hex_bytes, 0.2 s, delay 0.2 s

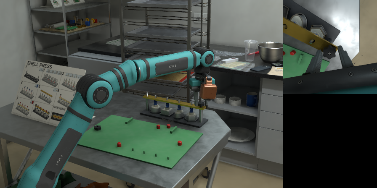R 264 688 1719, 0 100 0, 98 0 18, 41. Camera 799, -1 35 94, 100 3 0

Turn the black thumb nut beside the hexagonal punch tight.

80A803800802800300A03
